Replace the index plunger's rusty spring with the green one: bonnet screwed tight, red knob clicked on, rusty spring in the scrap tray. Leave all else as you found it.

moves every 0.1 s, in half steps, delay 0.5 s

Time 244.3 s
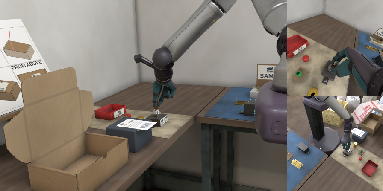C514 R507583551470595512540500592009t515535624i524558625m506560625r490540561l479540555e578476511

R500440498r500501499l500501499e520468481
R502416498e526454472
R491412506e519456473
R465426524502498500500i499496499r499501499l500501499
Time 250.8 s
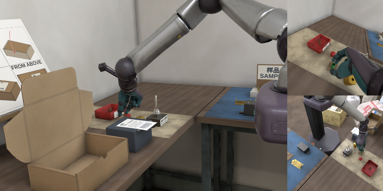C514 R474588545467593514540500592024t515527625i524566625m506566625r490540566l479539559e553489509

R505528505
hold
hold
Rt500506500i500495500m500495500
hold
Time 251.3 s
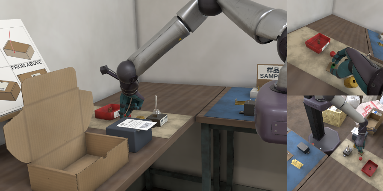C514 R475593547467593514540500592021t515529625i524565625m506565625r490540566l479539559e553492510

Rt500506500i500495500m500495500
Rt500506500i500495500m500495500
Rt500501499i500495500m499500500
Rt500505498i499498499m500498499
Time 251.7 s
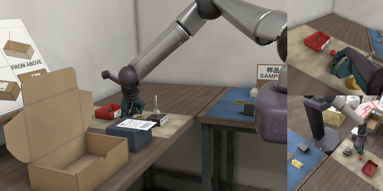C514 R475596548467593514540500592021t515529625i524565625m506565625r490540566l479539559e553493511

Rt501512496i499496498m500495498r500500498l500501499
Rt502519494i498494497m500492497r500500497l501500497
Rt502515495i499494498m500494497
Rt501513496r500500497l501500497
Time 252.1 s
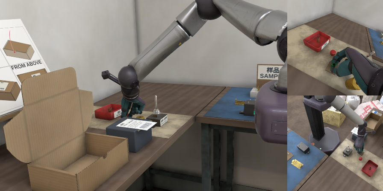C514 R475596548467593514540500592011t515534625i524559626m506560626r490540566l479539559e553493511

Rm499493497r500500497
Rl500500498
Rr500500497l500500498
hold
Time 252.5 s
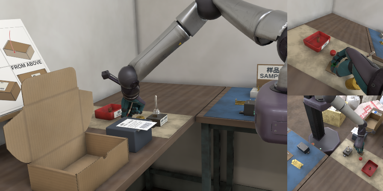C514 R475596548467593514540500592009t515536624i524559625m506560625r490540563l479539557e553493511

Rr500501497l500501498
R500490498
R500472498
R504450499r500501498l500501499
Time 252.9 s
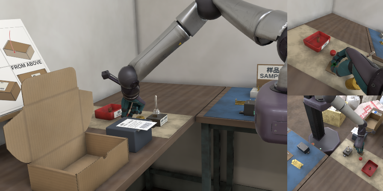C514 R475596548467593514540500592009t515536624i524559625m506560625r490540560l479539554e553493511

R512430500498500498500e527460497
R524414502
R538396503497500495500i498493498r500502499l500501499
R556390506497500493500
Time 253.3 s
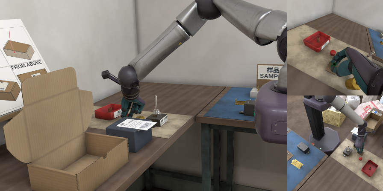C514 R475595548467593514540500592009t515536624i524559625m506560625r490541558l479540552e553492510

R574394506498500491500
R592412509498500491500t501514495i499492497m500493497
R604432509498500491500i499493497
R604458509497500493500t501515495i499492497m500492497
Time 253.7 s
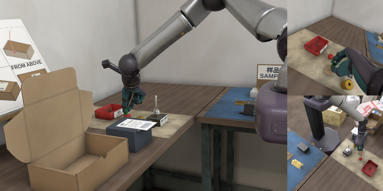C514 R479580548469594513540500592009t515536624i524559625m506559625r490542556l478541551e559484509

R594482508497500495500t501512496i499494498m500494497e571466489
R574502506
R548514503498500498500
R526516501
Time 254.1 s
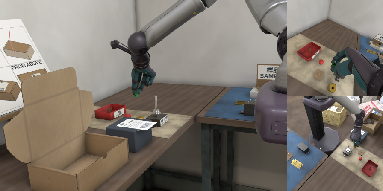C514 R492567550472595512540500592008t515536624i524559625m506559625r490543556l478542551e571471506

R512512500
R506506499
hold
R502500498
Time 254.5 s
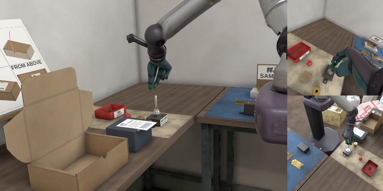C514 R505566551474596511540500592009t515536624i524559625m506560625r490543556l478542551e581466505

hold
hold
R502500498
R502504498
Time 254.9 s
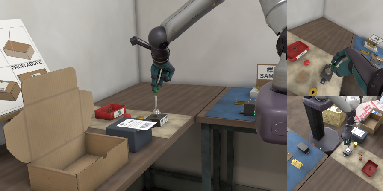C514 R506567551475596511540500592009t515536624i524559625m506560625r490543556l478542551e581467505

R502508498
R502512498
R502512498
R502514498
R502514498
hold
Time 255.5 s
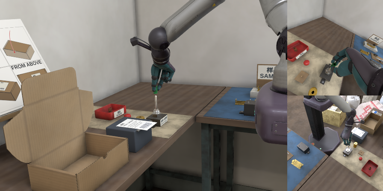C514 R506568551475596511540500592009t515536624i524559625m506560625r490543556l478542551e581467505

R500506498
hold
hold
hold
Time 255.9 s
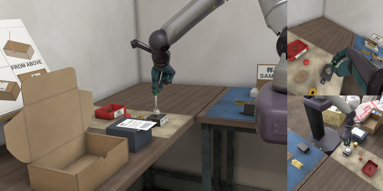C514 R507570551475596511540500592009t515536624i524559625m506560625r490543556l478542551e580468506

R502514498
R502530498
R500546498
R500552500
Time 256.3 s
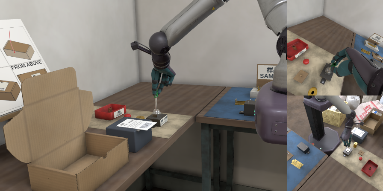C514 R507571551475596511540500592009t515536624i524559625m506560625r490543556l478542551e580469507

R500550498
R502540498t500509497i499495498m500495498
R502526498t500503499i500498499m500498499
Rt500499500i500501500m500501500
Rt500497500i500504500m500504500
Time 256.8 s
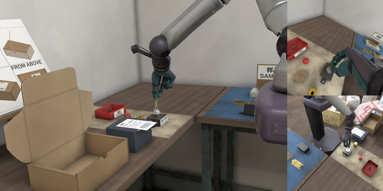C514 R507577551475596511540500592009t515536624i524559625m506560625r490543556l478542551e578472509

Rt500496500i500506500m500505500
Rt500493500i500506500m500506500r500498504l500499504
Rt500495500m500503500r500499504l500499503
Ri500501500r500498507l501498506
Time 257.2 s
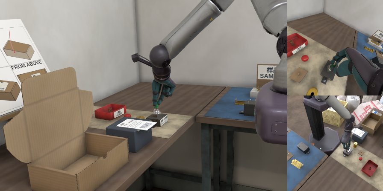C514 R507583551475596511540500592010t515534624i524559625m506560625r490543556l478542551e576475510

Rl500500503
Rr500500504l500501503
Rr500500502l500500502
Rr500500503l501499503
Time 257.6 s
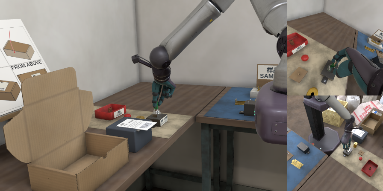C514 R507583551475596511540500592023t514528624i524566625m506566625r490541559l478541553e576475510

Rr500500502l500500501
Rr500500501l500500501
Rl500499501
Rl501499501e493494497
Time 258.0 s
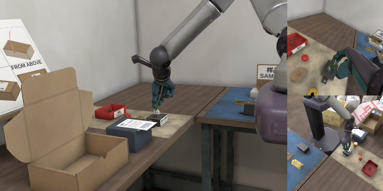C514 R507583551475596511540500592023t514528624i524566625m506566625r490541564l478540558e576475510

Re475478481
Re456462465
Re444456453
Re439456448
Re439462446
Re439466446
R502494498t501494500i500506500m500506500e441470446
